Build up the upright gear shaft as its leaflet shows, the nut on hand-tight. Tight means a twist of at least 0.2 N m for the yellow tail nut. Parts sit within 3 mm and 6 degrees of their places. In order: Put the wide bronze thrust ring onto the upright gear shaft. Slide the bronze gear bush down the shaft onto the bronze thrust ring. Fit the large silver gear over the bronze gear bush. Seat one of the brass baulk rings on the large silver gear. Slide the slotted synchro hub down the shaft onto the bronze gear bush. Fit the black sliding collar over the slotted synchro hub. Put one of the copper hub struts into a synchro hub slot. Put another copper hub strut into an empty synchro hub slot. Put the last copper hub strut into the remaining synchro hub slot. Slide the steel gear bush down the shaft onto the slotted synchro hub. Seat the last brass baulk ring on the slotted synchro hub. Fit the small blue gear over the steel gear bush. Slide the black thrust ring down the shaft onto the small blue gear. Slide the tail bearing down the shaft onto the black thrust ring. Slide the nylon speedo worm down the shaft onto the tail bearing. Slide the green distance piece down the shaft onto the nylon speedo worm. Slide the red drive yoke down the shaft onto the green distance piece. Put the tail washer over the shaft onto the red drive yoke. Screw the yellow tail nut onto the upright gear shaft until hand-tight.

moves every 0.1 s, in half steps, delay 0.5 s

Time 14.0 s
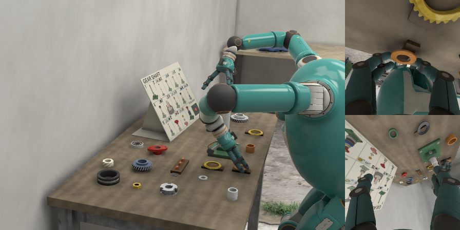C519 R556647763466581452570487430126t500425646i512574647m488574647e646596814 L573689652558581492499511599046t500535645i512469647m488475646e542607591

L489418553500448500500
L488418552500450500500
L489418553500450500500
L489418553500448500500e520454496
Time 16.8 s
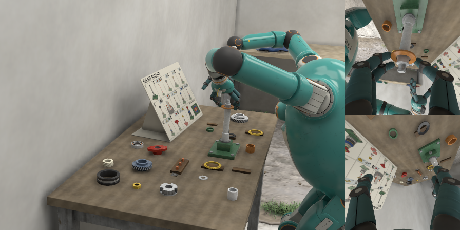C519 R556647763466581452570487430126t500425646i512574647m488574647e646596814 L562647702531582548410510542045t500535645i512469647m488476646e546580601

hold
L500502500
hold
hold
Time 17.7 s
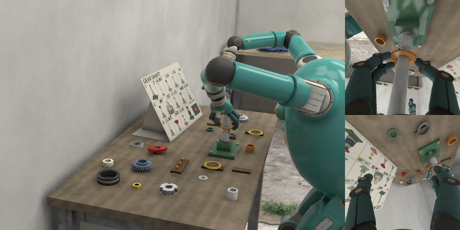C519 R556647763466581452570487430126t500425646i512574647m488574647e646596814 L562667702531582548410510542045t500535645i512469647m488476646e541589605

L498524501
L498530501
L500536500
L500534500
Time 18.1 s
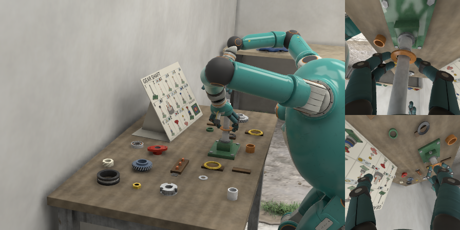C519 R556647763466581452570487430126t500425646i512574647m488574647e646596814 L562670702530582548410509542045t500535645i512469647m488476646e541590606

L500524500
L500514500
hold
hold
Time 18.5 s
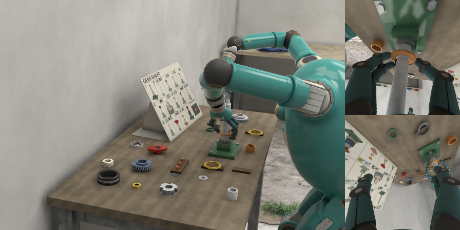C519 R556647763466581452570487430126t500425646i512574647m488574647e646596814 L562675702530582548410509542045t500535645i512469647m488476646e540592608

Lt500496500i500505499
Lt500499500i500502500
Lt500501500i500499500m500499500
Lt500502500i500498500m500497500
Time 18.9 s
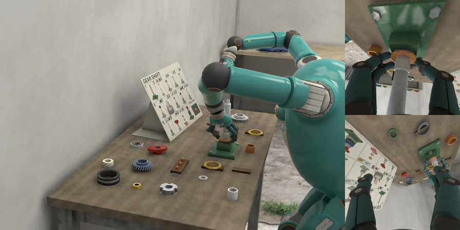C519 R556647763466581452570487430126t500425646i512574647m488574647e646596814 L562681702530582548410509542045t500535645i512469647m488476646e539595609

Lt500503500i500497500m500496500
Lt500504500i500496500m500495500
Lt500506500i500494500m500488501
Lt500503500
Lm500491500
Lm500496500
R499500498500498500500t500504500i500496500m500496500 L499498496t500503500i500496500m500495500
R504502493500494500500t500512500i500488500m500488500 L490490482499500498500t500508500i500491500m500491500
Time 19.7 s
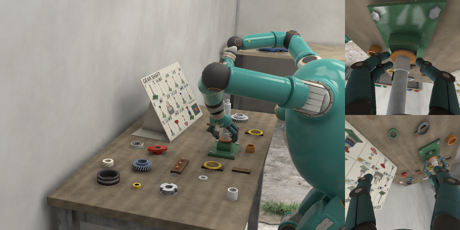C519 R556647763466581452570487430126t500425646i512574647m488574647e646596814 L562681702530582548410509542053t500538645i512465647m488471646e539595609

R507506488500490500500 L479480465499502498500
R511510480500486500500t500510499i500489499m500489499 L467472445500510500500
R513512473500480500500t500507499i500489499m500489499 L462472430500522500500m500497500
R517516466500476500500t500506500i500489500m500489500 L467486426501540498500
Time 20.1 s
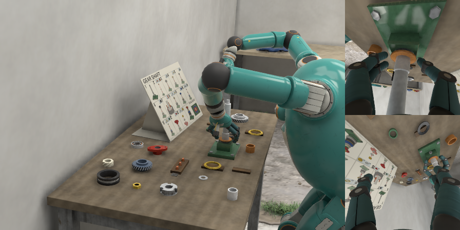C519 R556647763466581452570487430126t500425646i512574647m488574647e646596814 L562681702530582548410509542062t500541645i512461647m488461647e539595609

R519518461502472499500t500506500i500488500m500488500e479502498 L474498428501554498500
R522522456502466499500t500506500i500487500m500487500 L477504432501560498500
R524522449500460500500t500508500i500488500m500488500 L478506434501562498500
R527526444499458498500t500508500i500488500m500488500 L480508435501562498500e493510512
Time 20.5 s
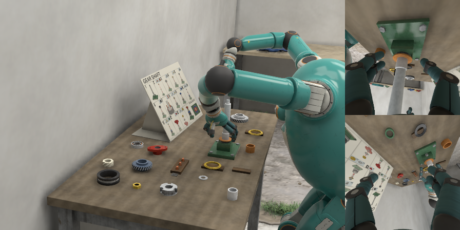C519 R558649760471581449576487437105t500438646i512560647m488560647e645597814 L556676693533582546412509546078t500548645i512453647m488453647e541596600

R529526443499458498500t500509500i500495500m500495500 L480508435502560499500
R529526443500458500500t500509500i500495500m500495500 L483508443500554500500
R528526441500458500500t500509500i500496500m500496500 L486516452499546498500
R528526441502458499500t500509500 L491528471500528500500
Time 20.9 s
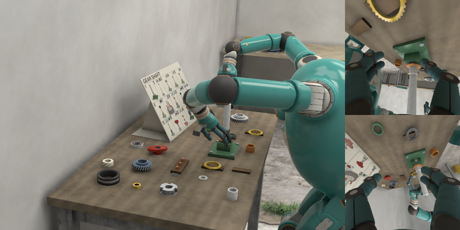C519 R563653750484581444589488456083t500445645i512545646m488545646e641598814 L551676676549582530437510577079t500549645i512453647m488452647e543601592

R529526443501458498500t500504500i500496500m500496500 L496538487500512500500
R528524441499458498500t500518497i500485497m500485497 L498528494
R528526441500460500500t500503500i500498500m500498500
R528526441500458500500i500503500m500503500e436518469
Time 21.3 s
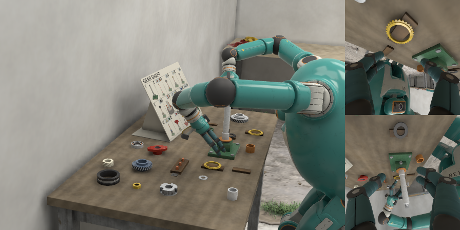C519 R569658738503581441598487487065t500456645i512537647m488537647e631602812 L547678663558581507475510596079t500549645i512453647m488452647e541603594

R528526441500458500500
R528526441502460499500
R527524444502462499500
R525524451500466500500
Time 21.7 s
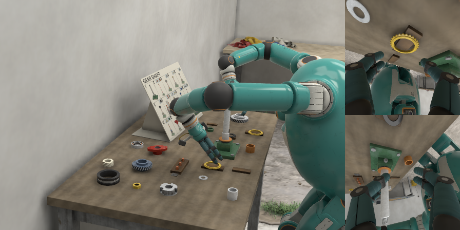C519 R576664725522581445597486519043t500468645i512528645m488528645e618608809 L546684659559581502484510598079t500549645i512453647m488452647e540607596

R521524458500470500500
R515526468500476500500
R511528476500484500500
R508530485500490500500
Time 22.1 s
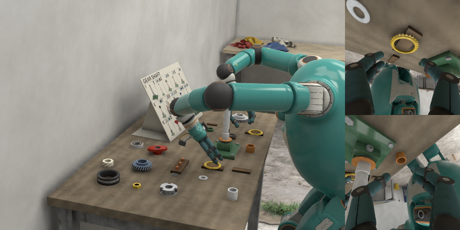C519 R583670712538581456586486548052t500465645i512534646m488534646e604613801 L546684659559581502484510598079t500549645i512453647m488452647e540607596

R504530493500494500500
R501520498
hold
hold
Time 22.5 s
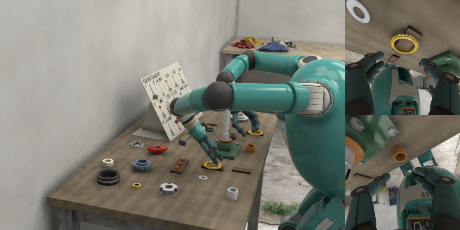C519 R587675704547581465574486565053t500465645i512534646m488534646e594618792 L546684659559581502484510598079t500549645i512453647m488452647e540607596

hold
R504512499
R506524498502500499500t500501500
R508534498t500504499i500497500m500497500
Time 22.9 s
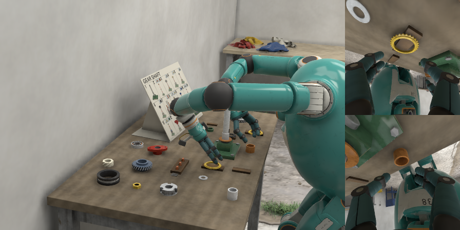C519 R588680703549581467571485568053t500465645i512534646m488534646e591622789 L546684659559581502484510598079t500549645i512453647m488452647e540607596

R506538498t500502500i500498500m500498500
R504534499t500503500
R502526499t500500501
R500514500
Rt500499500
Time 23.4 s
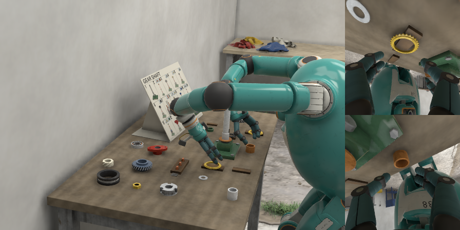C519 R589683703549581467571485568053t500465645i512534646m488534646e591623789 L546684659559581502484510598079t500549645i512453647m488452647e540607596

R500500500
Rt500505500i500496501m500496501
Ri500490501m500490501
Rt500505500i500490500m500490500
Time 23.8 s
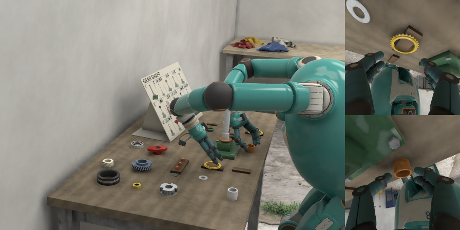C519 R590690702549581467571485568048t500468645i512533646m488533646e591627788 L546684659559581502484510598079t500549645i512453647m488452647e540607596

Rt500505500i500494500m500494500
Rt500502499i500499499m500499499
Rt500505499i500498499m500498499
Rt500506498i500496498m500497498
Ri500495499m500497499
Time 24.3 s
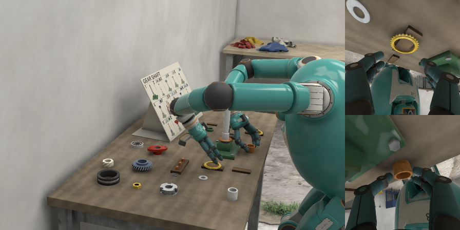C519 R590691702549581467571485568040t500471646i512527647m488527647e591628788 L546684659559581502484510598079t500549645i512453647m488452647e540607596

Rt500506499i500493499m500497500
Rt500505499m500498500
hold
R500496500t500505499i500492498m500498500
R501478502
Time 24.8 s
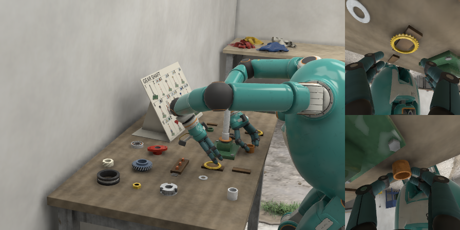C519 R590691702549581467572485568032t500474645i512525646m488522646e591628788 L546684659559581502484510598079t500549645i512453647m488452647e540607596

R499456504500504500500
R496432514500514500500
R493418525500524500500e533442540
R491406538500536500500e554434553
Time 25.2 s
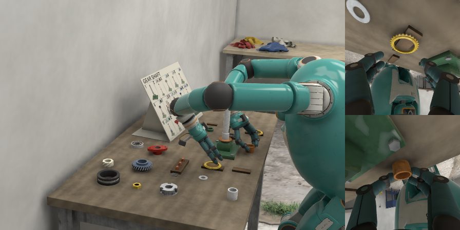C519 R590691702549581467572485568030t500475645i512525647m488520645e591628788 L546684659559581502484510598079t500549645i512453647m488452647e540607596

R489402545498544499500e569436556
R486402536498548499500e572438551
R479400521499550498500e561438536
R473400502500548500500 L500500500
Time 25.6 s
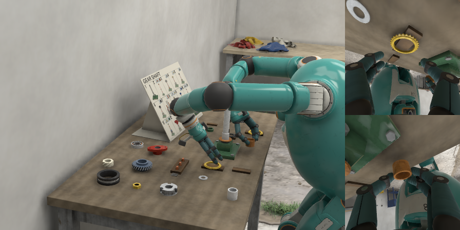C519 R589682704547581465575485565030t500475645i512525647m488519646e593622791 L546684659559581502484510598079t500549645i512453647m488452647e540607596

R468402483498546501500
R465404467498546499500
R458412458499544498500
R444432459500538500500
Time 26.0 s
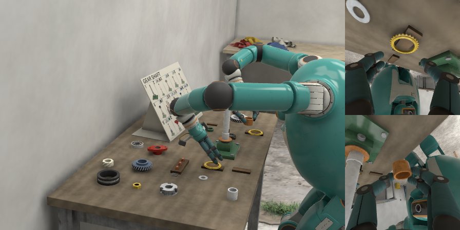C519 R586661712533581451591485538029t500475645i512525647m488519646e607608802 L546684660559581502484510598079t500549645i512453647m488452647e540607596

R429456467500530500500
R429482480498516501500
R443502492498506501500
R468506499
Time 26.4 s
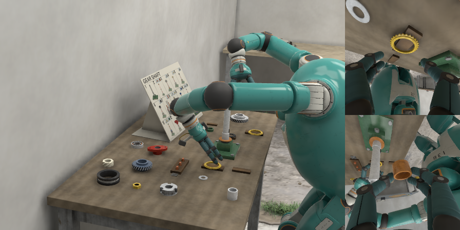C519 R579639709513581443599485503029t500475645i512525647m488519646e613596804 L546684660559581502484510598079t500549645i512453647m488452647e540607596

hold
hold
hold
R503510497504500499500
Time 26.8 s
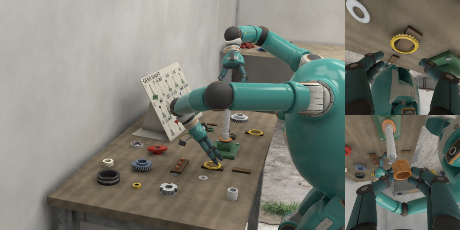C519 R564629701501581441597485481029t500475645i512525647m488519646e605591797 L546684659559581502484510598079t500549645i512453647m488452647e540607596

R505520494505500496500
R505526494
R503528497504500499500e498502501
R502528499502500499500e498504499
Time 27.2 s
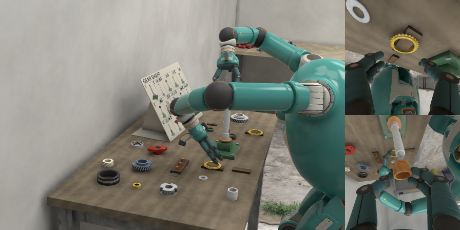C519 R560630701500581441597485480029t500475645i512525647m488519646e603591796 L546684660559581502484510598079t500549645i512453647m488452647e540607596

R500528500e498508501
R500528500
R500532500
R500548500
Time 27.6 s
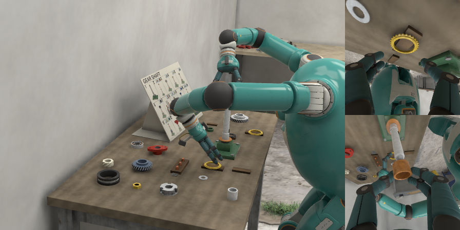C519 R561634700502582443597484480029t500475645i512525647m488519646e602592795 L546684659559581502484510598079t500549645i512453647m488452647e540607596

R500566500
R500578500
R500578500
R500564500
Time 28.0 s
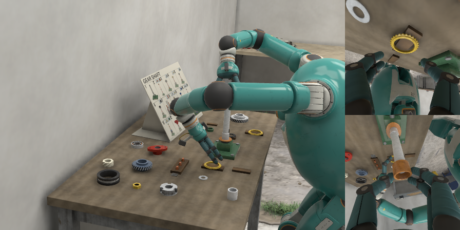C519 R561640700502583444597484480029t500475645i512525647m488519646e601594795 L546684660559581502484510598079t500549645i512453647m488452647e540607596

R500544500
R501524502
hold
hold
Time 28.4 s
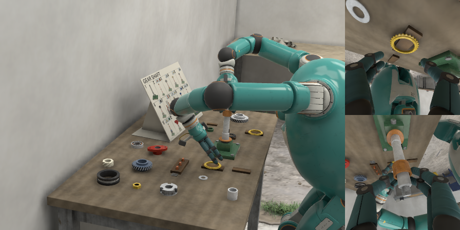C519 R562653700502582443597484480029t500475645i512525647m488519646e600600796 L546684660559581502484510598079t500549645i512453647m488452647e540607596

hold
R500506500
R502514499
R502520499
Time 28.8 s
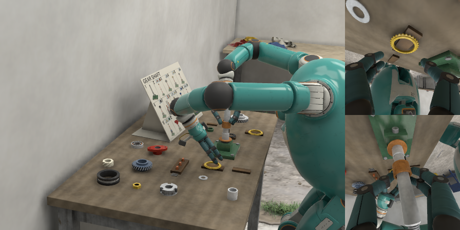C519 R562664700502582443597484480029t500475645i512525647m488519646e599606796 L546684660559581502484510598079t500549645i512453647m488452647e540607596

R502522499
R500522500
R498522501
R499526502e498506499
R501532502
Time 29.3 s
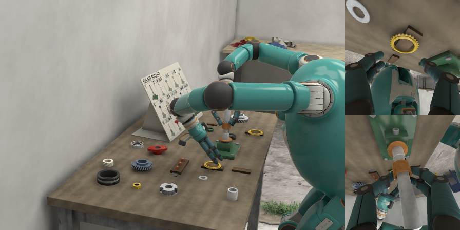C519 R562665700502582443597484480029t500475645i512525647m488519646e599606796 L546684660559581502484510598079t500549645i512453647m488452647e540607596

R500530500
R500522500
R500512500
R500504500
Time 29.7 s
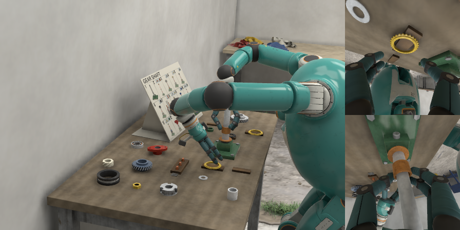C519 R562670700502582443597484480029t500475645i512525647m488519646e599609796 L546684660559581502484510598079t500549645i512453647m488452647e540607596

Rt500506499i500491498m500499500
hold
Rt500504499i500493499
Rt500501500i500498500
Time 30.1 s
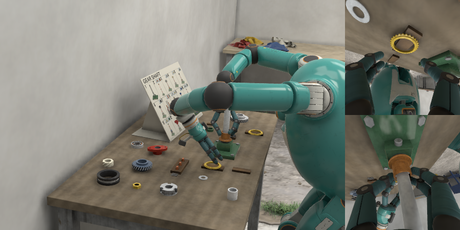C519 R562676700502582443597484480029t500475645i512525647m488519646e598611796 L546684660559581502484510598079t500549645i512453647m488452647e540607596

Rt500499500i500501500m500501500
Rt500498500i500502500m500503500
Rt500496500i500503500m500504500
Rt500495500i500504500m500505500
Rt500494500i500505500m500510501
Rt500496500
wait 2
